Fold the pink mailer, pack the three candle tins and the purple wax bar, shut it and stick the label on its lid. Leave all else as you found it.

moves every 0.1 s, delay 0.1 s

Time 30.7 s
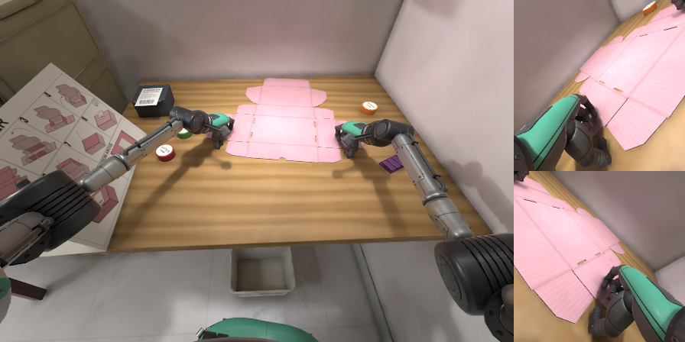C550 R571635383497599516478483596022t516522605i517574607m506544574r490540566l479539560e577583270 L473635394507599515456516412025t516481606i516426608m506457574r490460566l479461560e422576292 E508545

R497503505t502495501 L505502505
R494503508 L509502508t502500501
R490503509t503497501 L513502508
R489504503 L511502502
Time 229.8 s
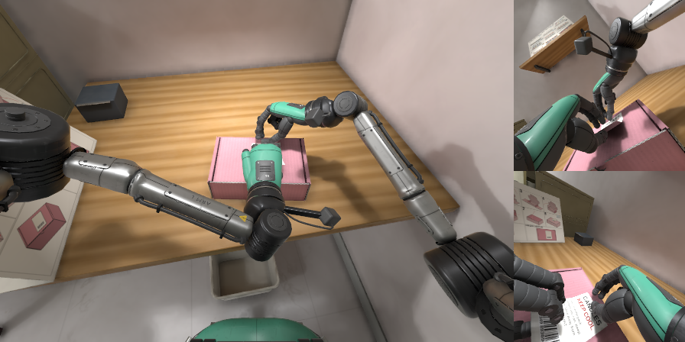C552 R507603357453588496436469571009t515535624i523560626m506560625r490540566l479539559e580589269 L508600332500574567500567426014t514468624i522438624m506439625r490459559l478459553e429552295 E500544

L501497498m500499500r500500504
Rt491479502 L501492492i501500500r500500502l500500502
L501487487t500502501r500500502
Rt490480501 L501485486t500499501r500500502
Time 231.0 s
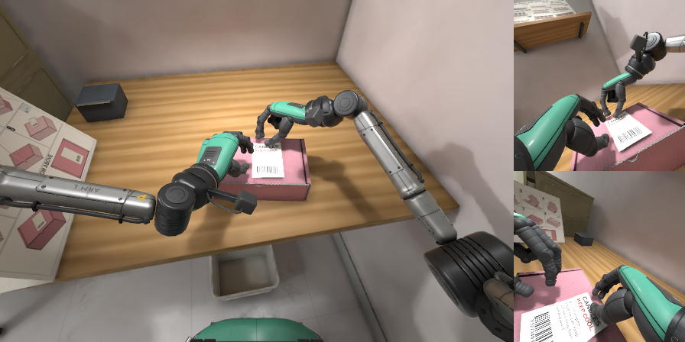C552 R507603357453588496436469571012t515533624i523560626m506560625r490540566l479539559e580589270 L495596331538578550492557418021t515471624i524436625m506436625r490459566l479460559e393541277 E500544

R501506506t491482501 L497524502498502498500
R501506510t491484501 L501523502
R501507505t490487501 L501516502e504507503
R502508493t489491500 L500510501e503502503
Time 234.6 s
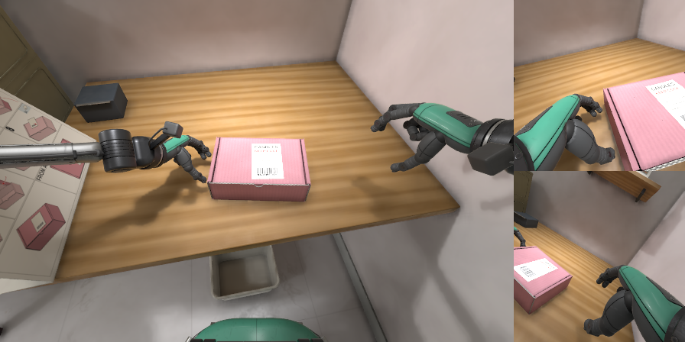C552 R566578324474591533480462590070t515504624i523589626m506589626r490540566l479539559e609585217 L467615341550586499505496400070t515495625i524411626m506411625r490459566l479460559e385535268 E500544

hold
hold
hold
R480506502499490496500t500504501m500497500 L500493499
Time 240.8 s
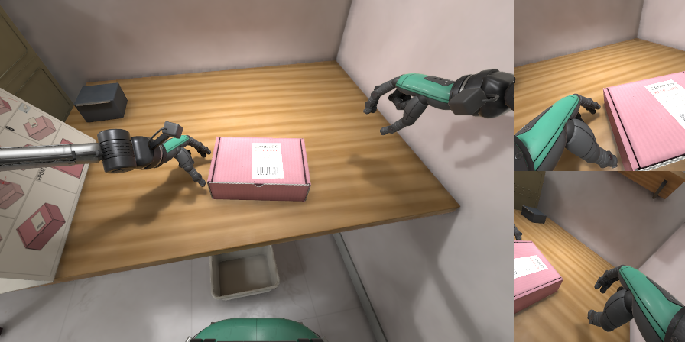C552 R566578344476594524464468588040t515519624i523575626m506574625r490540566l479539560e615575240 L467615341550587499505496400094t515508624i522398625m505400626r488448608l479459589e385536267 E500544

Li499498499l495450505
Lr501481498l499473493
Lm500499500l501490495
L504500500501501500500l500495497
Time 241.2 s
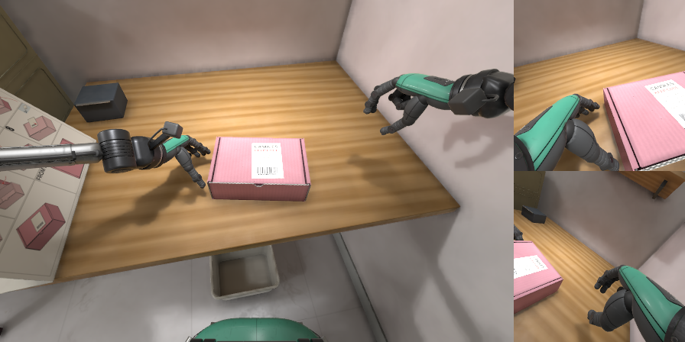C552 R566578344476594524464468588040t515519624i523575626m506574625r490540566l479539560e615575240 L467615341550587499505496400096t516512623i521398625m504394625r487395622l472399604e385536267 E500544

L510499499502503500500
L515499498502503500500
L518499499501500500500l500499500
L520500499500498500500
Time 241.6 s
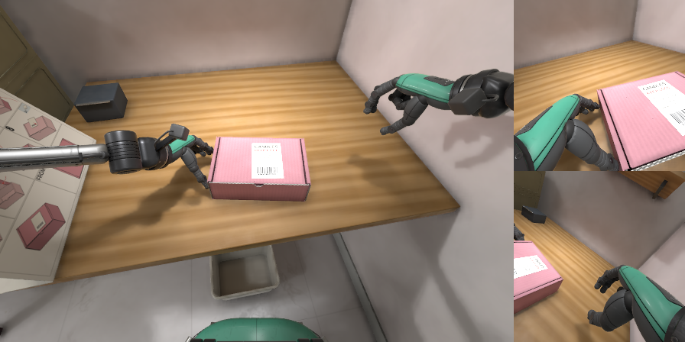C552 R566578344476594524464468588040t515519624i523575626m506574625r490540566l479539560e616575240 L471615341550587500503498400096t514512623i521398625m504394626r487394622l472396602e386537268 E500544

L523500498500496500500i501496499e511505513
R501500500 L527500498500495500500i501495499
L531499498500494499500t504499501i501495499
L532500498500494499500i501497499
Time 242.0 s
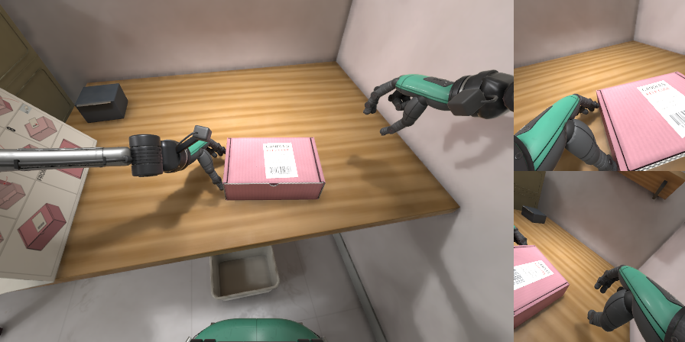C552 R566578344476594524464468588040t515519624i523575626m506574625r490540566l479539560e616575240 L480615340550587502508498400096t512513622i521395624m504394626r487393622l472395602e390540274 E500544

L532500498500494500500t505499501i501498499
L532500499500493500500t506499501e522507520
L533499499500493500500e525507521
L532499499500494500500t506498501e525507519
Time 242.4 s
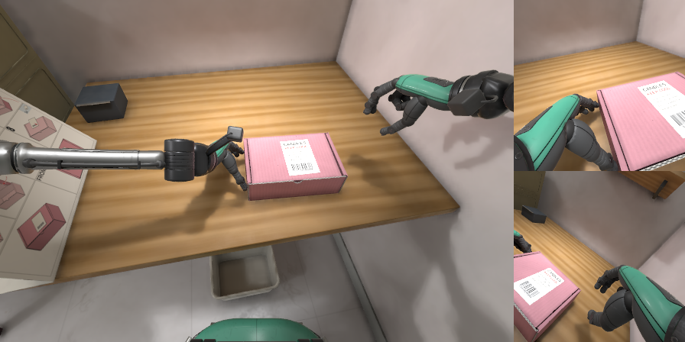C552 R566578344476594524464468588040t515519624i523575626m506574625r490540566l479539560e616575240 L493615340550586506517498401096t514513623i521395624m504394626r487393622l472395602e398544281 E500544

L530500499500495500500i500498500e525507516
L527499501501496500500i500497499e524506514
L524499502e521504512
L520500503i500499500
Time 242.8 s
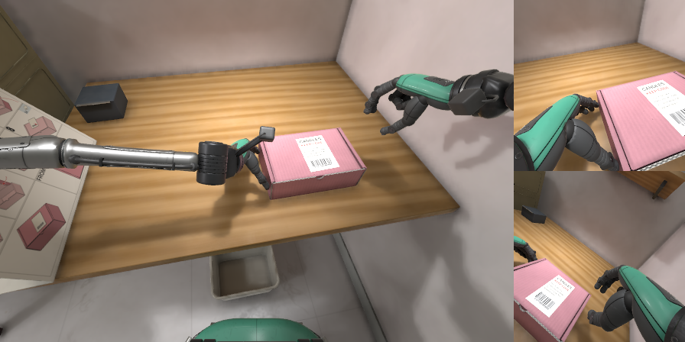C552 R566578344476594524464468588040t515519624i523575626m506574625r490540566l479539560e616575240 L505615340549587510523498403096t516512623i521393624m504394626r487393622l472395602e408546288 E500544

L515499503
L505495501i500501500
L493488499
L488486498t501499500
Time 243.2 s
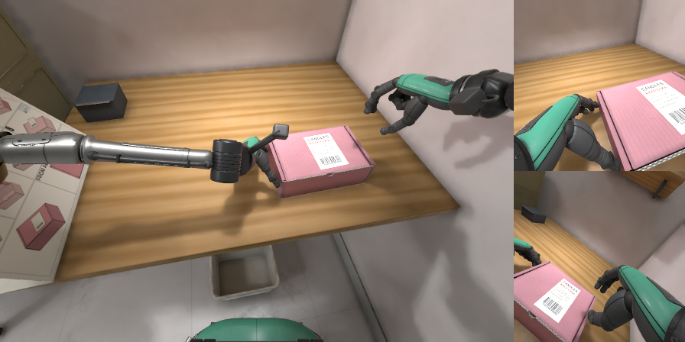C552 R566578344476594524464468588040t515519624i523575626m506574625r490540566l479539560e615575240 L509614340549587510523498403096t518512623i521396625m504394626r487393622l472395602e412547290 E500544

L492492498t498500500
Lt497501500
Lt497501500
hold
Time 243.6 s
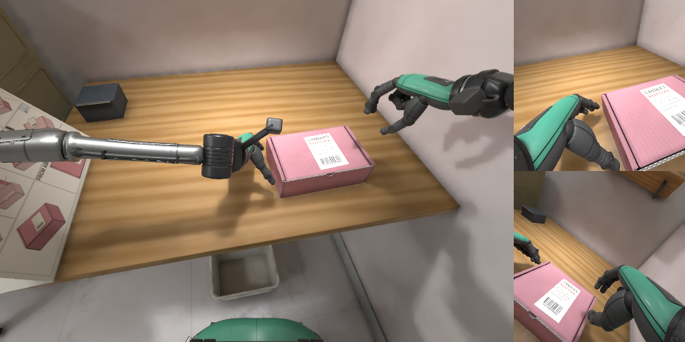C552 R566578344476594524464468588040t515519624i523575626m506574625r490540566l479539560e616575240 L506611340549587510523499403096t516512623i521398625m504394626r487393622l472395602e409545289 E500544

E509499
E532495
E565490
E595486
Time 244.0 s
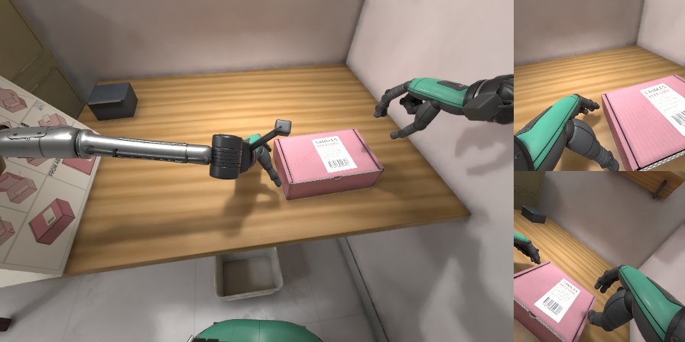C551 R574578339477594526470468590040t515519624i523575626m506574625r490540566l479539560e616575233 L513611339550587507517498401096t515512623i521398625m504394626r487393622l472395602e413545294 E504544

E610484
E605484
E579488
hold
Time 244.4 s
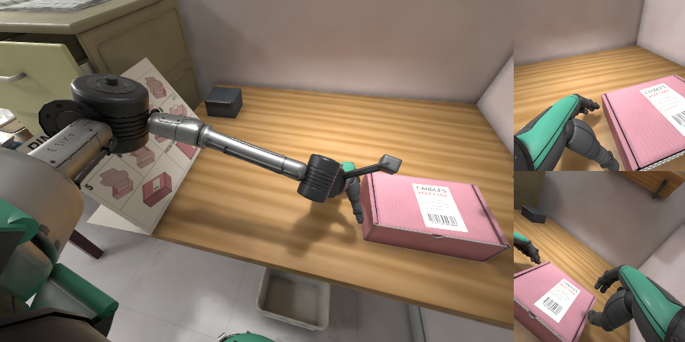C547 R610580303489594532506468595040t515519624i523575626m506574625r490540566l479539560e610576188 L554613326549587488479498402096t515512623i521398625m504394626r487393622l472395602e445547321 E526541

hold
hold
hold
hold
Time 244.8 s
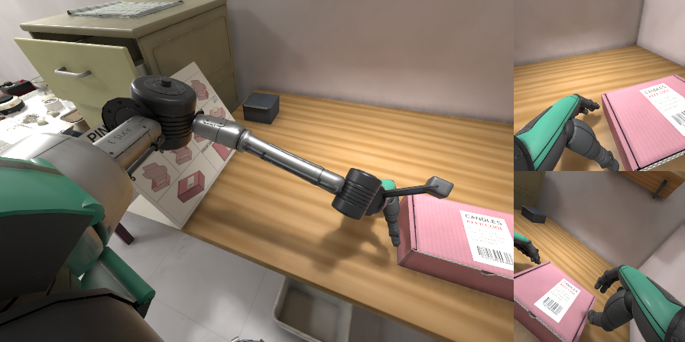C545 R621581285494594534521468593040t515519624i523575626m506574625r490540566l479539560e602577171 L569614316546587481464498407096t515512623i521398625m504394626r487393622l472395602e460548329 E535539

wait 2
L483483508497495500500t500493501i500503500m500505500r500505500l500504502
L466466516495489500500t500488501i500508500m500511500r500510500l500508504e465480503
L458456519494486499500t500486501i500508499m500511500r500511500l500508504e456475501
L458457518494486499500i501506499m500511500r500511500e457478497
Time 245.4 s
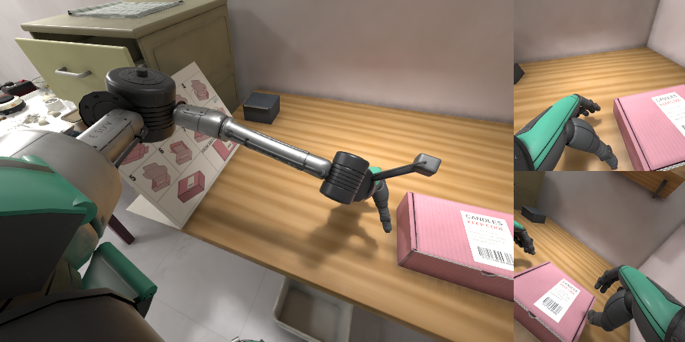C545 R621581285494594534521468593040t515519624i523575626m506574625r490540566l479539560e602577171 L560605320548586481473494404086t515504624i520405627m504402626r487401622l472401605e453544329 E535539

L458458518494486500500i501507499m500512500r500511500l501505503
L457459519493486500500i500511500m500512500r500511500l501509503
L456461519493486500500t500498498i500511500m500512500r500512500
L454463520494486500500t500492500i500511500m500511500r500512500l500510501
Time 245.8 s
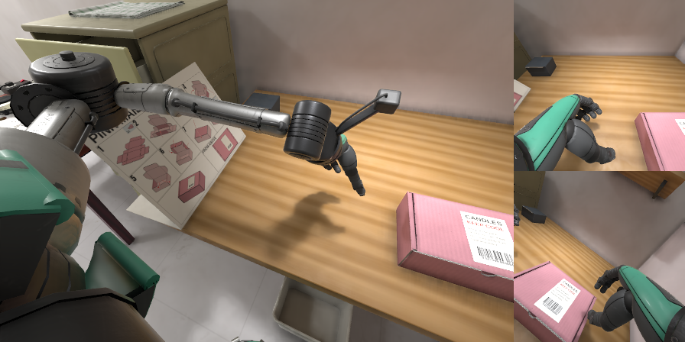C545 R621581285494594534521468593040t515519624i523575626m506574625r490540566l479539560e602577171 L543588328553584484493486401065t515496625i521416625m504416626r487415622l473412609e434536327 E535539

L451466520494486500500t500489500i500505500m500505500r500505500l499507499
L449468520494486500500t500489500i500504500m500504500r500504500
L448471520493486500500t500501500m500501500l499500499
L448472520493486500500t500493499i500507499m500504499l500502500
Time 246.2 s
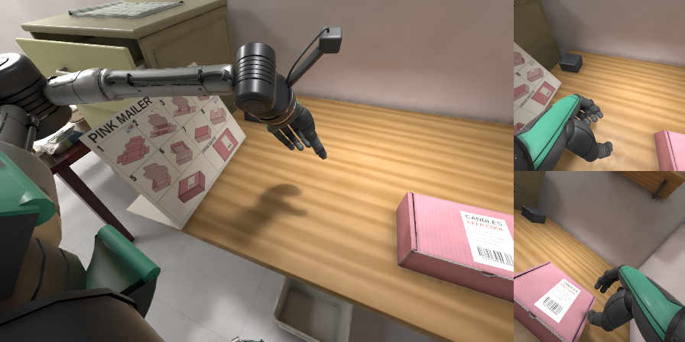C545 R621581285494594534521468593040t515519624i523575626m506574625r490540566l479539560e602577171 L523574337556582488513477404045t515485625i521424626m504425626r487424622l473421609e416534319 E535539

L448473520494486500500t500498500i500501500m500501500
L447473520494486500500t500499500
L447474520494486500500t500498500
L447474521494486500500
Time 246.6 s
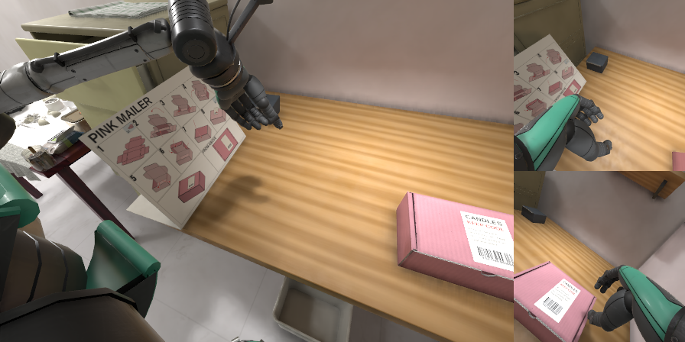C545 R621581285494594534521468593040t515519624i523575626m506574625r490540566l479539560e602577171 L501563346558581493532469411042t515483625i521426625m504426625r487425622l473423609e402534308 E535539

L447474521494486500500
L447474521494486500500e487506484
L447477521494486499500e490506487
L446481522493486499500e492505489
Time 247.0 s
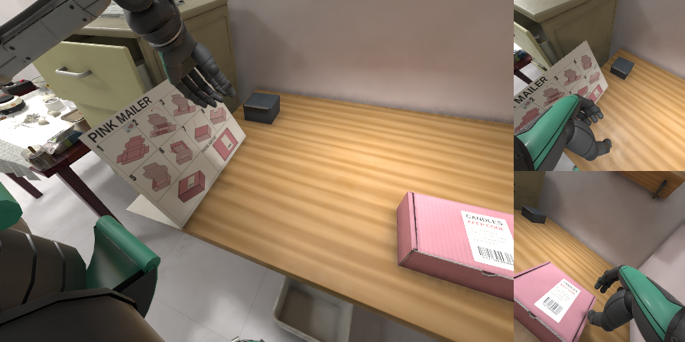C545 R621580285494594534521468593040t515519624i523575626m506574625r490540566l479539560e602577171 L479551355560580498549461422040t515481624i521426626m504426626r487425622l473423609e394535299 E535539

L445485523494486500500e493503491
L445490524494486500500e496503494
L444494525494485500500e498502496
L445498526494486500500e499501498
